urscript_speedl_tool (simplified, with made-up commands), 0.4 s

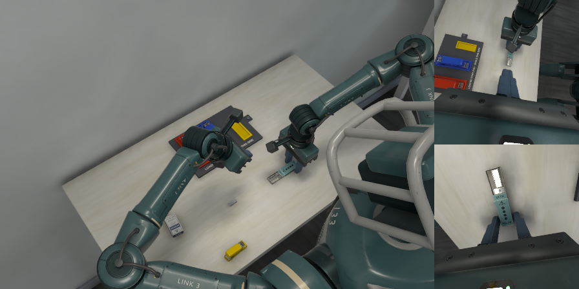R 209 1110 722, -1 100 0, -58 -1 81, 32. L 63 947 644, 52 77 37, 58 0 -81, 0. Base. Camera 1124, -1 81 58, 100 1 0

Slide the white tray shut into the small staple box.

right: speedl(in_tool([0.000, -0.001, 0.001, 0.00, 0.00, 0.00]), a=5)
right: rq_move(202)
left: speedl(in_tool([0.000, 0.000, 0.000, 0.00, 0.00, 0.00]), a=5)
left: rq_move(254)
set_base([0.000, 0.000, 0.000])
